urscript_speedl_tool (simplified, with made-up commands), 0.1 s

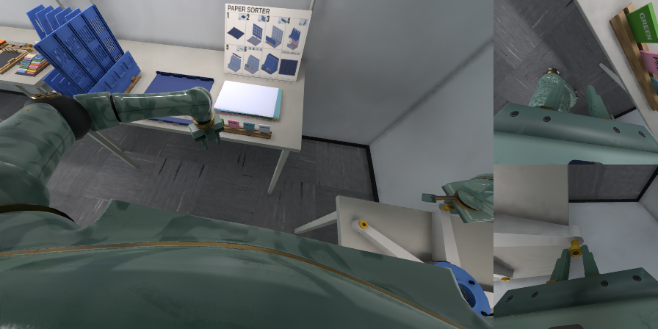R 688 553 129, 54 84 4, -6 -1 100, 23. L -139 548 380, 1 100 0, 88 -1 47, 42. Base. Camera 616, 0 89 46, 100 0 0

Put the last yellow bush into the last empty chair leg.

right: speedl(in_tool([-0.011, -0.001, 0.012, 0.05, 0.44, -0.03]), a=5)
right: rq_move(255)
left: speedl(in_tool([0.000, 0.000, 0.000, 0.00, 0.00, 0.00]), a=5)
left: rq_move(158)
set_base([0.000, 0.000, 0.00])
